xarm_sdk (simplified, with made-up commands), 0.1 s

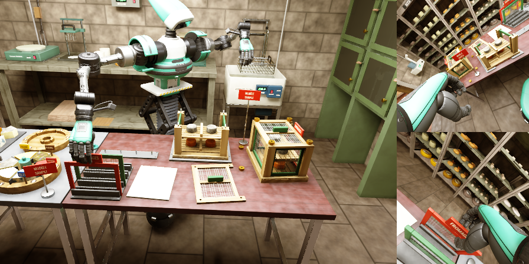R 436 -715 193, 0 -1 -100, 81 -59 0, 33, tips 15 23 125, 21 71 126, 4 70 126, -12 72 122, -27 72 109. L 323 306 384, 0 0 -100, -79 61 0, 32, tips 15 -24 124, 21 -70 125, 4 -70 125, -13 -71 122, -28 -73 109. Base. Camera 1325 -1009 766, -63 61 -47, 68 73 3
right.set_servo_cartesian([436.2, -715.4, 193.2, 180.0, 0.4, 53.7])
right.set_gripper_position(292)
right.move_thumb(14.7, 22.7, 124.8)
right.move_index(21.1, 71.3, 125.8)
right.move_middle(4.4, 70.0, 125.8)
right.move_ring(-12.3, 71.6, 121.9)
right.move_little(-27.5, 72.2, 109.2)
left.set_servo_cartesian([323.2, 306.3, 383.8, 179.7, -0.1, -127.4])
left.set_gripper_position(280)
left.move_thumb(14.9, -23.5, 124.3)
left.move_index(21.3, -70.2, 125.2)
left.move_middle(4.3, -70.1, 125.5)
left.move_ring(-12.6, -70.7, 121.8)
left.move_little(-27.6, -72.6, 109.2)
base.move(0.0, 0.0, 0.0)

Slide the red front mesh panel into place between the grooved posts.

right.set_servo_cartesian([436.1, -715.7, 188.5, 179.9, 0.4, 53.6])
right.set_gripper_position(262)
right.move_thumb(14.7, 23.7, 124.8)
right.move_index(21.1, 67.9, 124.8)
right.move_middle(4.4, 68.0, 125.8)
right.move_ring(-12.2, 69.6, 121.9)
right.move_little(-27.4, 70.8, 109.3)
left.set_servo_cartesian([323.3, 306.5, 383.8, 179.7, -0.1, -127.4])
left.move_thumb(14.8, -23.7, 124.3)
left.move_index(21.3, -71.0, 125.0)
left.move_middle(4.3, -70.2, 125.5)
left.move_ring(-12.6, -70.5, 121.7)
left.move_little(-27.8, -72.0, 109.2)
base.move(0.1, 0.0, 0.0)
